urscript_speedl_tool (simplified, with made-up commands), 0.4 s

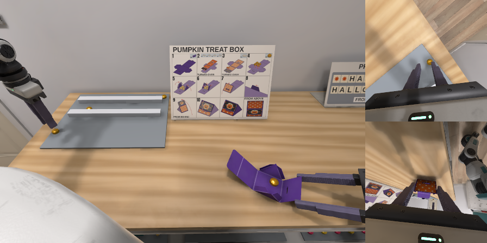R 328 456 210, -71 58 40, -49 0 -87, 75. L -495 428 455, 1 100 -1, -87 1 49, 36. Base. Head 31 43. Camera 500, 0 68 73, 100 0 0

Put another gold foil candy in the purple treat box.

right: speedl(in_tool([0.000, 0.000, 0.000, 0.00, 0.00, 0.00]), a=5)
right: rq_move(115)
left: speedl(in_tool([0.003, 0.007, 0.000, 0.00, 0.00, 0.00]), a=5)
left: rq_move(183)
set_base([0.000, 0.000, 0.000])
set_head([0.00, 0.00])
